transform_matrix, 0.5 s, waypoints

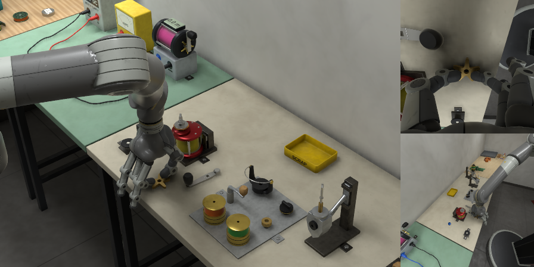R 517 -180 6, 0 0 -100, -94 35 0, 19, tips 0 -25 158, 30 94 177, 0 17 161, -30 95 176. Camera -539 -1030 1159, 67 45 -60, 53 -85 -4
matrix: -0.346 -0.938 0.000 0.517 -0.938 0.346 0.002 -0.180 -0.002 0.001 -1.000 0.006; gripper: 0.019; thumb: 0.000 -0.025 0.158; index: 0.030 0.094 0.177; middle: 0.000 0.017 0.161; ring: -0.030 0.095 0.176

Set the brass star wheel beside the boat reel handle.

matrix: -0.346 -0.938 0.000 0.518 -0.938 0.346 0.002 -0.180 -0.002 0.001 -1.000 0.022; gripper: 0.029; thumb: 0.000 -0.029 0.158; index: 0.030 0.095 0.176; middle: 0.000 0.023 0.161
